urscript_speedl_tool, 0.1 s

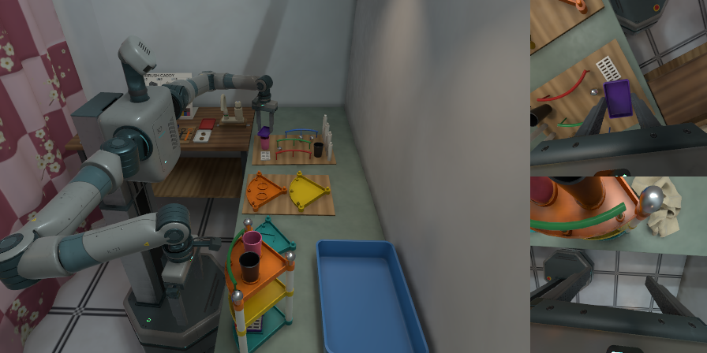R -211 775 546, 0 100 0, -14 0 -99, 128. L -20 889 1672, 0 100 2, -92 -1 38, 57. Base. Camera 1031, -1 59 81, 100 2 0

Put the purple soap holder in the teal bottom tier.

speedl(in_tool([0.000, 0.000, 0.000, 0.00, 0.00, 0.00]), a=5) # right
rq_move(0) # right
speedl(in_tool([0.213, -0.074, 0.006, 0.01, 0.03, -0.04]), a=5) # left
rq_move(147) # left
set_base([0.000, 0.000, 0.00])
